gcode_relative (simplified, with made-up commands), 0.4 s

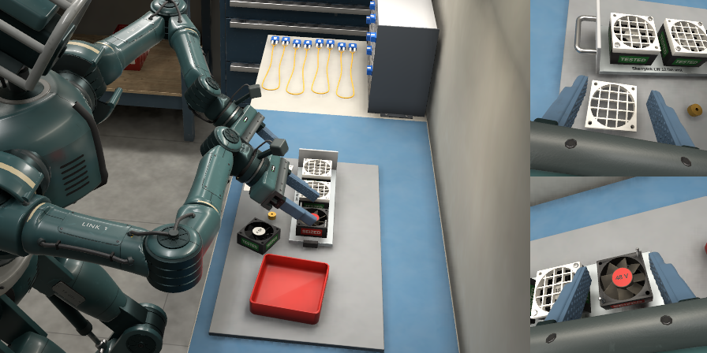R 554 18 70, 82 -2 -57, -2 -100 0, 67. L 472 205 49, 78 -17 -60, -22 -98 -1, 68. Base. Camera 563 -1094 917, -7 81 -58, 99 10 2

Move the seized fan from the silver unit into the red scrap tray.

T2 G91 G1 X-1.1 Y-1.0 Z26.1 A-0.1 B-0.4 C-6.1 S68.0
